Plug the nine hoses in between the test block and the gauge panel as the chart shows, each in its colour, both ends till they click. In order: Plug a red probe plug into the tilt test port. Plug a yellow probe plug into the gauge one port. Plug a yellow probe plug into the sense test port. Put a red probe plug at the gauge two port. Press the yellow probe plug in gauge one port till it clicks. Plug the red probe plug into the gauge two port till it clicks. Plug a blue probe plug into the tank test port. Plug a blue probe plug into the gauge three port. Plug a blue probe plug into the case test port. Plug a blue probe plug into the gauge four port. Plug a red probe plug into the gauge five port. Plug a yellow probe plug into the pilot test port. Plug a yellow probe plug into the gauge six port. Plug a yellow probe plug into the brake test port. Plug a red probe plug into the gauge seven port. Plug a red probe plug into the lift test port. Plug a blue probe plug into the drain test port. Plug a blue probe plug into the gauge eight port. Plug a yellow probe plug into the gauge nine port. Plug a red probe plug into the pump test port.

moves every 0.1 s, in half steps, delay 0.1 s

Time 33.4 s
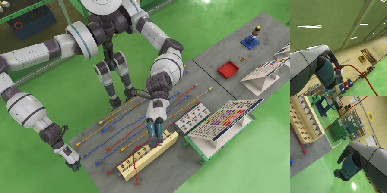C561 R402815307483590461585493447013t521534653i523581655m509554593e312723413 L515677297500547412500588547003t524459633i527429635m509444579e542735451

hold
hold
hold
hold
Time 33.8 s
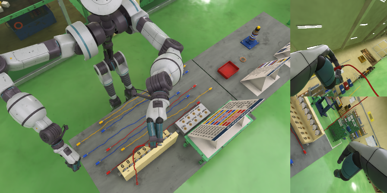C561 R402815307483590461585493447013t521534653i523581655m509554593e312723413 L515677297500547412500588547003t524459633i527429635m509444579e542735451

hold
hold
hold
hold
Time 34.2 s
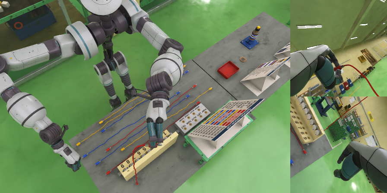C561 R402815307483590461585493447013t521534653i523581655m509554593e312723413 L515677297500547412500588547003t524459633i527429635m509444579e542735451

hold
hold
hold
hold
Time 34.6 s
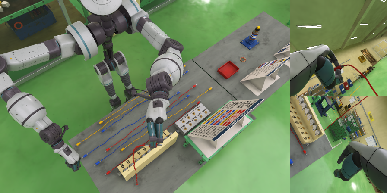C561 R402815307483590461585493447013t521534653i523581655m509554593e312723413 L515677297500547412500588547003t524459633i527429635m509444579e542735451

hold
Lt502494498
hold
hold
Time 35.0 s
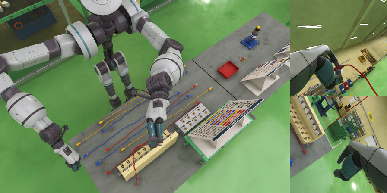C561 R402815307483590461585493447013t521534653i523581655m509554593e312723413 L515677297500547412500588547002t524459633i527429635m509444579e542735451

hold
hold
hold
hold
hold
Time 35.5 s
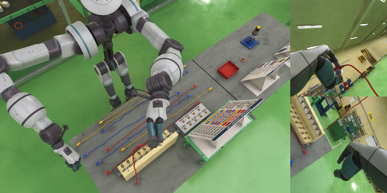C561 R402815307483590461585493447013t521534653i523581655m509554593e312723413 L515677297500547412500588547002t525459633i527428635m509444579e542735451

hold
hold
hold
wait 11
L513458514500498500500e510448518
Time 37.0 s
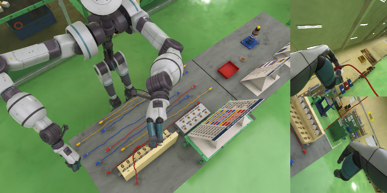C561 R402815307483590461585493447013t521534653i523581655m509554593e312723413 L515677297500547412500588547002t525459633i527428635m509444579e542735451

L523416526500496500500e513396538
L534380538500494500500e508366551
L535388542502494502500e493390540
L538392537502492502500e483416528
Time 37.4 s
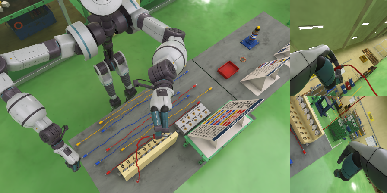C561 R402814307483590461585493447013t521534653i523581655m509554593e312723413 L519661302502547412499588547002t525459633i527429635m509444579e543719457

L533390532500494500500e475418527
L532394526500494500500e466408533
L532394530500492500500e456402537
L537394542500492500500e454408537
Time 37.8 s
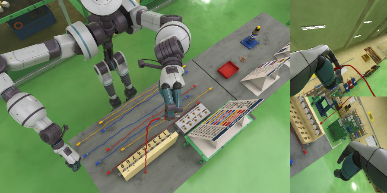C561 R402815307483590461585493447013t521534653i523581655m509554593e312723413 L527640308506547412497588547002t525459633i527429635m509444579e539702463

L538396550500492500500e455428533
L523418546e470452522
L502448532500498500500e483466518
L488476521500502500500
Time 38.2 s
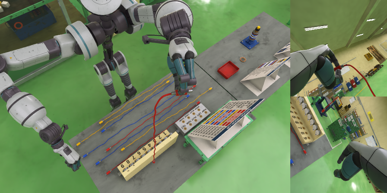C561 R402814308483590461585493447013t521534653i523581655m509554593e312723413 L532621318509547412495588547002t525459633i527429635m509444579e530687469

L483490520
L482500524500502500500
L481498530500504500500
L482496534
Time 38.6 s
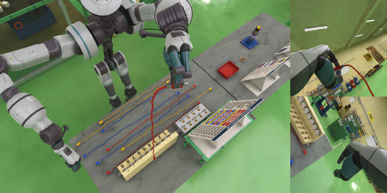C561 R402815307483590461585493447013t521534653i523581655m509554593e312723413 L529620321508547412495588547002t525459633i527429635m509444579e534683474

L479500529500504500500
L467502519500506500500
L449502508500510500500
L424500496500516500500e487494494
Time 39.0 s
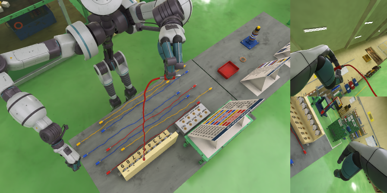C561 R402814307483590461585493447013t521534653i523581655m509554593e312723413 L523619327505547412497588547002t525459633i527429635m509444579e539682479

L406500488500518500500
L395500486500520500500
L393502486502520500500
L395502486500520500500e455492478
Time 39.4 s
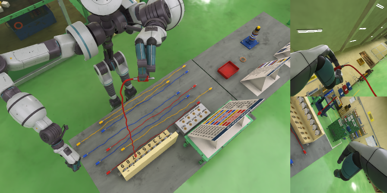C561 R402814307483590461585493447013t521534653i523581655m509554593e312723413 L504619325494547412503588547002t525459633i527429635m509444579e535682476

L397500485500520502500e447480490
L404498488500518502500e447482488
L410502489500518500500e452498475
L423500491498514500500e461502477
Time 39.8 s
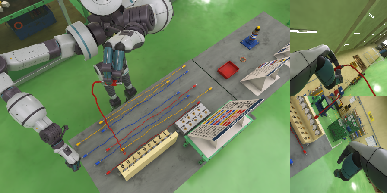C561 R402815307483590461585493447013t521534653i523581655m509554593e312723413 L483620322483548414509588547002t525459633i527429635m509444579e525680472

L439502491498512500500e469498486
L449534491500510502500e497502496
L453572491500510500500e525508503
L450592493500510500500e538510509
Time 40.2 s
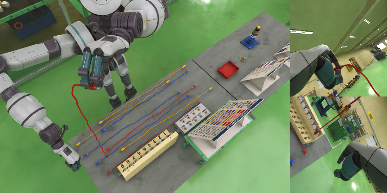C561 R401815307483591461585493447013t521534653i523581655m509554593e312723413 L470624320476547415513588546002t525459633i527429635m509444579e519680469

L450596495500510500500
L450604495502510502500e531516500
L448598496500510500500e527522495
L459594498500508500500e539546480
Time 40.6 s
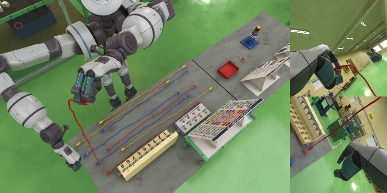C561 R402814307483590461585493447013t521534653i523581655m509554593e312723413 L460643319470547417516588544002t525459633i527429635m509444579e526681471

L475596497e552576465
L491594498502504502500e558592462
L500598498e556600463
L507604505e557606469
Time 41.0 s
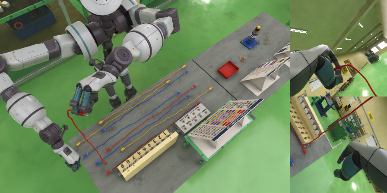C561 R402815307483590461585493447013t521534653i523581655m509554593e312723413 L455662318468547418517588544002t525459633i527429635m509444579e535695465

L520606519e568606485
L538590537e579594507
L559576554e588576532
L573564563e591560548
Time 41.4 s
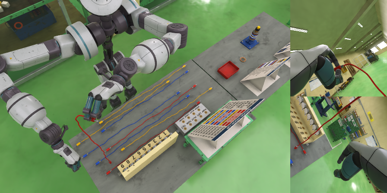C561 R402815307483590461585493447013t521534653i523581655m509554593e312723413 L460682323468547418517588544002t525459633i527428635m509444579e549716462

L579556570504498499500e587542561
L577560571508496500500
L571560570511494502500
L561556562513492502500
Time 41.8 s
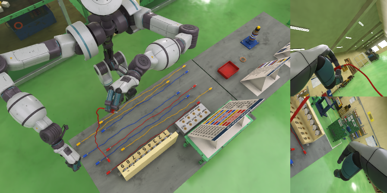C561 R402814307483590461585493447013t521534653i523581655m509554593e312723413 L475694337469548418515588546002t525459633i527428635m509444579e566728472

L536536540
L513512516
hold
hold
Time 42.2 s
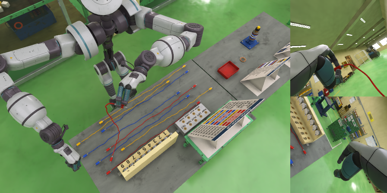C561 R402814307483590461585493447013t521534653i523581655m509554593e312723413 L482700344471551419513586550002t525459633i527428635m509444579e575733480

hold
L502500500502500500500
hold
hold
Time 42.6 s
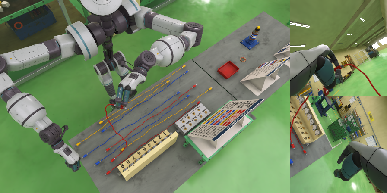C561 R402815307483590461585493447013t521534653i523581655m509554593e312723413 L481700344471552420513585551002t525459633i527428635m509444579e575732480

hold
hold
hold
L524524528506494501500
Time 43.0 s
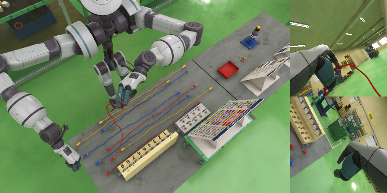C561 R402815307483590461585493447013t521534653i523581655m509554593e312723413 L482700344471553420514585551002t525459633i527428635m509444579e575732480

L550548558511490502500
L566562577513488502500
L564562579515488501500e551518574
L560564576516488501500e547510576
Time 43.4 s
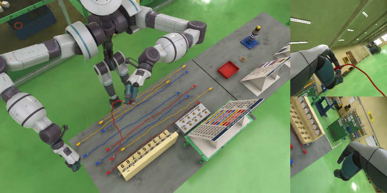C561 R402815307483590461585493447013t521534653i523581655m509554593e312723413 L491710355476557422509582557002t525459633i527428635m509444579e582736489

L555566573517488503500e544508579
L553570571517488503500
L553568573516488501500
L553570575516488501500
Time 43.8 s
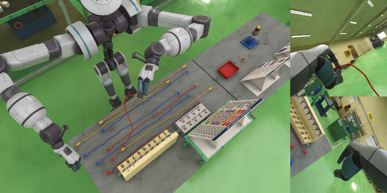C561 R402815307484590461585493447013t521534653i523581655m509554593e312723413 L502724370482565426502576565002t525459633i527428635m509444579e591740504

L555568575516488501500e530512582
L553568573517488503500e528510582
L551570574516488501500e524510583
L549576572516490501500e522518581
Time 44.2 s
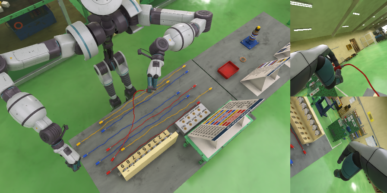C561 R402814307483590461585493447013t521534653i523581655m509554593e312723413 L514738385487571431495569572002t525459633i527428635m509444579e597744520

L549574572516490501500e518518584
L549574572517488503500e514518583
L547574574517488503500e512520583
L545576573515488501500e510520584
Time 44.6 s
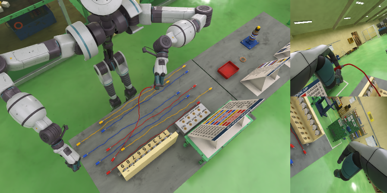C561 R402814307483590461585493447013t521534653i523581655m509554593e312723413 L523753400491578438488561578002t525459633i527428635m509444579e601748537

L546578570515488501500
L548574568515490501500
L549576566517490503500
L551580563517488503500
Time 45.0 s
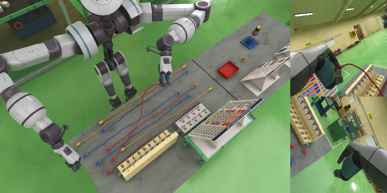C561 R402814307483590461585493447013t521534653i523581655m509554593e312723413 L533769415494583445482553583002t525459633i527428635m509444579e603754555

L553580561516488501500e493516579
L552580559515488501500e491514577
L552580559515488501500e488514576
L552586557517488503500e487518572
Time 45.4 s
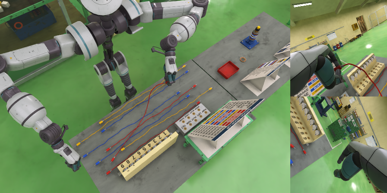C561 R402814307483590461585493447013t521534653i523581655m509554593e312723413 L544785428497588453474545586002t525459633i527428635m509444579e601758571

L553582555515488501500e485516568
L553584553515488501500
L551588555515488501500
L548584558515488501500
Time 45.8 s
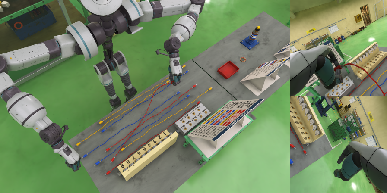C561 R402815307483590461585493447013t521534653i523581655m509554593e312723413 L554803440499593462466535587002t525459633i527428635m509444579e598761585

L540586561515488503500
L537586564515488503500
L535586567515488501500
L533586567516488501500
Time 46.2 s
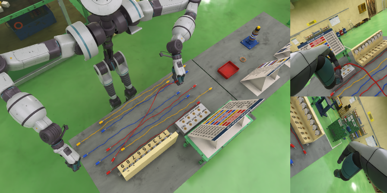C561 R402815307483590461585493447013t521534653i523581655m509554593e312723413 L563820453500596471458526587002t525459633i527428635m509444579e594764598

L529586568515488501500
L527588566515488501500
L525588568515490501500
L525588566515490501500
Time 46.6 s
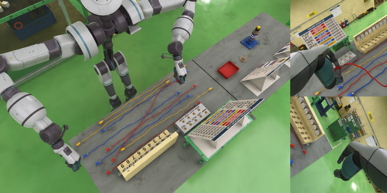C561 R402815307483590461585493447013t521534653i523581655m509554593e312723413 L569838467501598481451517585002t525459633i527428635m509444579e589766607

L527590564515488503500
L531592557517486503500
L536596550517486503500
L539598545516488501500e504508491
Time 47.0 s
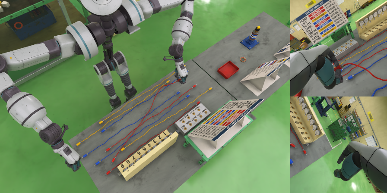C561 R402814307483590461585493447013t521534653i523581655m509554593e312723413 L575857480500600491444507582002t525459633i527428635m509444579e587766613

L539598543515488501500
L539598541510492500500
L536604540
L537602536
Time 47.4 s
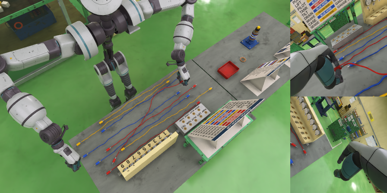C561 R402815307483590461585493447013t521534653i523581655m509554593e312723413 L582877489500600500438500579002t525459633i527428635m509444579e587769611

L535596532
L523576522
L510548510
L500520500
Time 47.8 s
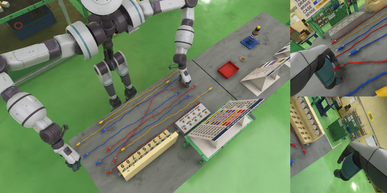C561 R402814307483590461585493447013t521534653i523581655m509554593e312723413 L588895495500600500439500579002t525459633i527428635m509444579e588773609

L498508500
hold
hold
hold
hold
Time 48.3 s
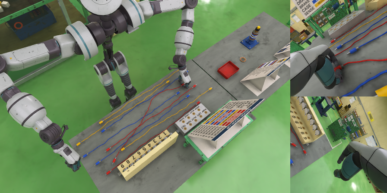C561 R402815307483590461585493447013t521534653i523581655m509554593e312723413 L588896495500600500438500579002t525459633i527428635m509444579e588775608

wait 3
Lt501497499i500502499
Lt501500500i500501500
Lt500501500i500499500
Lt500501500
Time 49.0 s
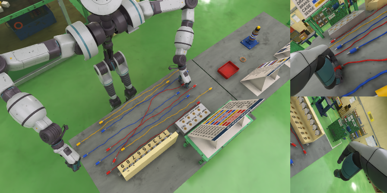C561 R402815307483590461585493447013t521534653i523581655m509554593e312723413 L588896495500600500438500579003t525460633i527428635m509444579e588775608

Lt500501500i500499500
Lt500501500i500499500
Lt500505500i499494500m500500501
Lt499509500i498488500m500501506
Lt499511500i498487500m500502509
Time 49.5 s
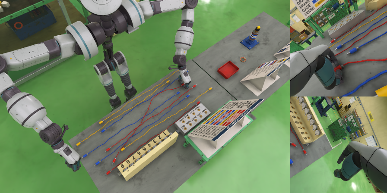C561 R402815307483590461585493447013t521534653i523581655m509554593e312723413 L588896495500600500438500579007t525462633i527425635m509444579e588775608

Lt499506500i498488500m500502509
Li499492500m500500507
Lm500500505
L500476502
